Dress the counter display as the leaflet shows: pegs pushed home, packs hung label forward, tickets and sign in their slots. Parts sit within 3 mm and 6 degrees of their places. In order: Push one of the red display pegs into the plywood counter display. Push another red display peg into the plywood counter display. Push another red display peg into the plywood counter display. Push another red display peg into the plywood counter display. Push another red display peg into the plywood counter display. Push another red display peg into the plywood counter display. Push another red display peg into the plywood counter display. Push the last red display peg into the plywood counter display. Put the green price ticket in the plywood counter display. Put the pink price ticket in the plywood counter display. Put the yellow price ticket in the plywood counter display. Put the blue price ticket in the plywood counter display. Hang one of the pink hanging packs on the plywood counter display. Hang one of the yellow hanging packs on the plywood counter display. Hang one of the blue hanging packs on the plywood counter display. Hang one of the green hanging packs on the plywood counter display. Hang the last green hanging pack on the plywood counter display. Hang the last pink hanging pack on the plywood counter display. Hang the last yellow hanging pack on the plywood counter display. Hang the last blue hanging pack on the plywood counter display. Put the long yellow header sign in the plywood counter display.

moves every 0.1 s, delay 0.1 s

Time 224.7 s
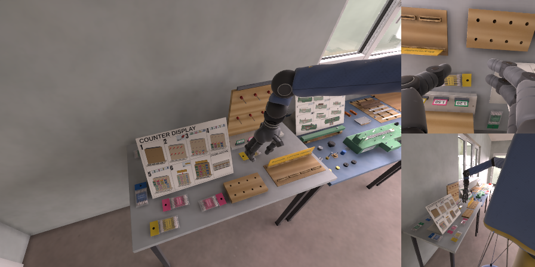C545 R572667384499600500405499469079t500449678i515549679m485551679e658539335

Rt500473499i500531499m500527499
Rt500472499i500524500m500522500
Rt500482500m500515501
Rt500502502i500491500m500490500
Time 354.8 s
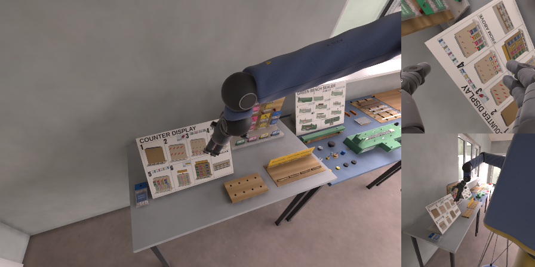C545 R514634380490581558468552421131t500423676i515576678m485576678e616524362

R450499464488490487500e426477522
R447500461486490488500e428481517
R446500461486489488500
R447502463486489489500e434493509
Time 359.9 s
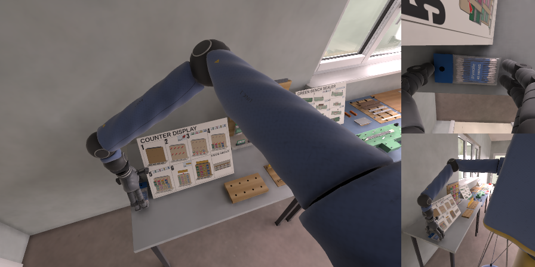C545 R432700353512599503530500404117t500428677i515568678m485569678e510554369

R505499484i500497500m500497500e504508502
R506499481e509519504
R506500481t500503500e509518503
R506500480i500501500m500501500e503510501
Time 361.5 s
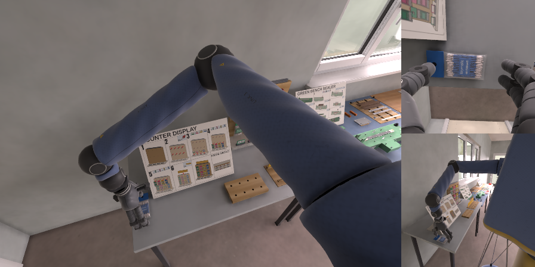C545 R438695333512599504530500404115t500430676i515568678m485568678e512557370

hold
R499496499t500510500i500493500m500491500
R499492499t500514500i500489500m500488500
R499491499i500489500m500488500
R499492499i500489500m500488500
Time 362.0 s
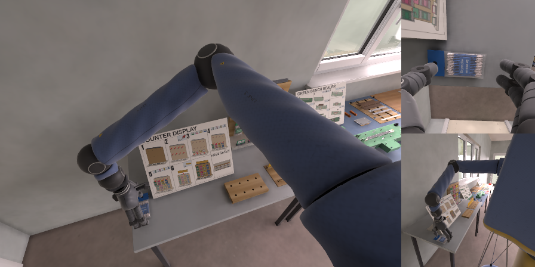C545 R438693333512599504529500404097t500440676i515560678m485559678e512556370

R499492499t500503500i500489500m500488500
R499492499t500503500i500489500m500490500
R499492498t500506500i500495500m500495500
R499492498t500504500i500495500m500497500
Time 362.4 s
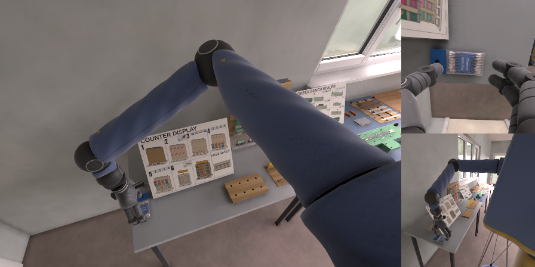C545 R437690332512599503529500404080t500445676i515548678m485547678e512554370

R499492499t500505500
R499492500t500505500
R499492499t500501500
R499491499t500503500i500497500m500497500
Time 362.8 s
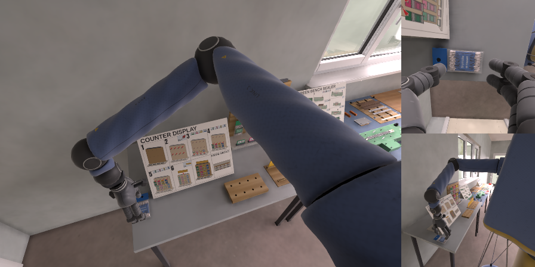C545 R437687332512599504529500404071t500451676i515545678m485545678e513552370

R499491499t500501500i500499500m500499500
R499492499t500504500i500498500m500498500
Rt500501500i500501500m500501500e500494500
hold
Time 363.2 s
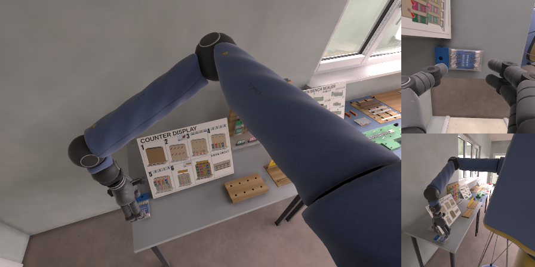C545 R437684332512599504529500404068t500453676i515544678m485544678e512549370

hold
hold
R499495499501510501500
R499491500501520502500
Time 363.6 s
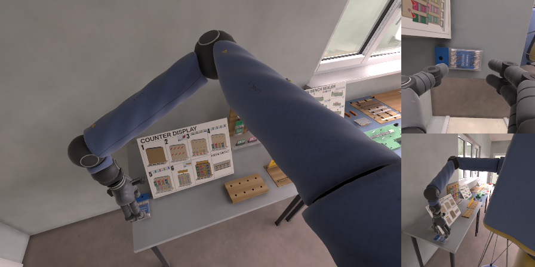C545 R437684332512599503528500404068t500454676i515544678m485545678e513549370

R500492501501526502500e509495503
R500496502501530502500e505488501
R499497503502532503500
R500498505501532503500
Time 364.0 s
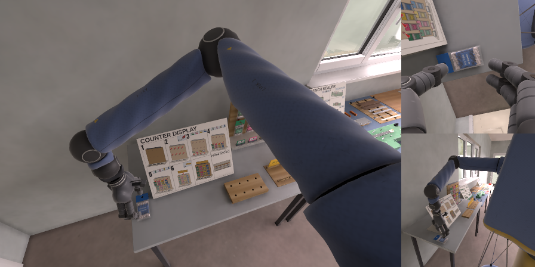C545 R436681333509600501487502401068t500453676i515544678m485545678e516547371

R501497507500532502500
R501497508500532502500
R501496506500532502500e516507503
R500496505500532501500e508490502
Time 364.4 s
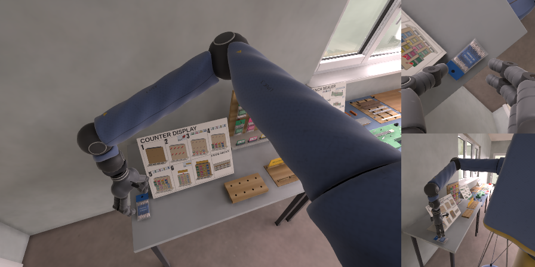C545 R437680336506600498442502419068t500453676i515544678m485545678e524552374

R499496504500532501500e506491501
R498497504500532501500e511505503
R501505501499529501500e512517505
R501506501499524501500
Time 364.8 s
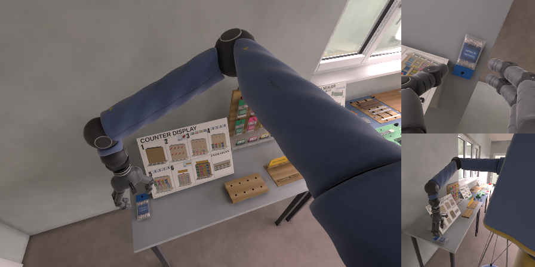C545 R437680339503600496411501455068t500453676i515544678m485545678e528552375

R500509500500514500500
R499510498
R499505498
hold
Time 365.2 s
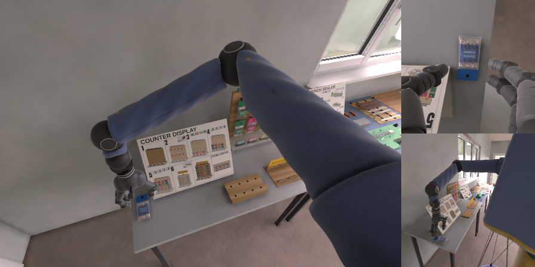C545 R437685338502600495404500471068t500453676i515544678m485545678e528558375

hold
R499513498
R499527497
R499533496
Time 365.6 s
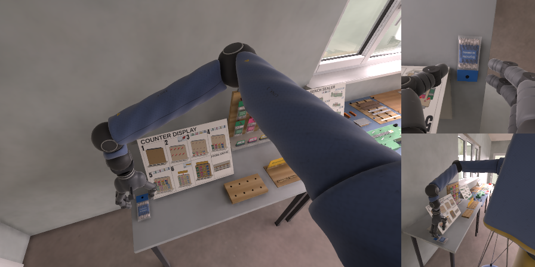C545 R437690338502600495404500471069t500453676i515544678m485545678e527562375

R500530497
R500522497500500501500
R500513497e499508499
R500505499e500501500
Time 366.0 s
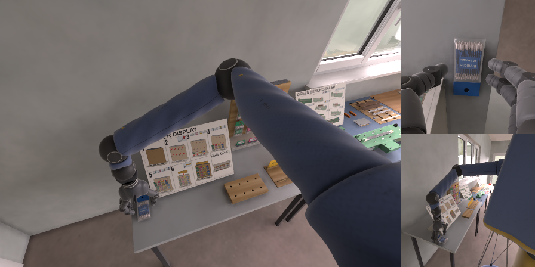C545 R437701337502600495404500471069t500453676i515544678m485545678e527569374

R499500499e501502500
Re501502500
hold
Rt500504500i500495499m500496500
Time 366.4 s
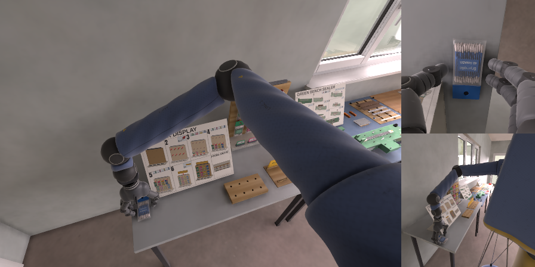C545 R437702337501600495404500471068t500453676i515544678m485544678e527569374

Rt500505500m500495500
Ri500495500
Rt500505500i500495500m500495500
Rt500505500i500496500m500495500
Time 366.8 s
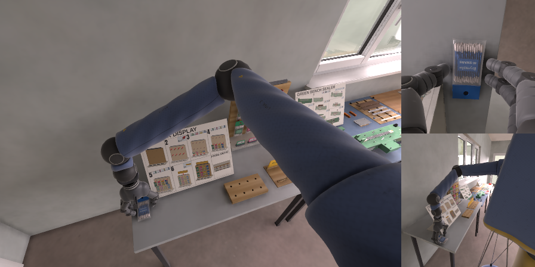C545 R437702337501600495404499471060t500458676i515540678m485541678e527569374

Rt500505500i500495500
Rt500505500i500495500m500495500
Rt500499500i500501500
Ri500501500m500495500
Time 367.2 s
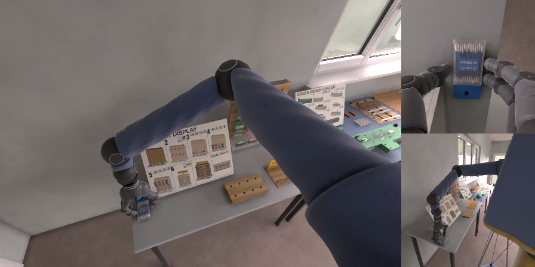C545 R437702337501600495404499471053t500462677i515537678m485538678e527569374

Rt500502500i500498500m500499500
Rt500507499i500495499m500498500
Rt500510498i500493499m500496499
R500498499t500509498m500495499
R500486499501500500500i500493499
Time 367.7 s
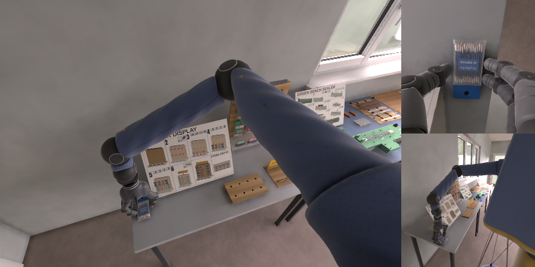C545 R437702337501600495404500471051t500463676i515537678m485537678e527569374

R500472499503500500500m500494499
R502458498507500502500
R506449498511500503500e504460503
R512445499513499504500e508453502
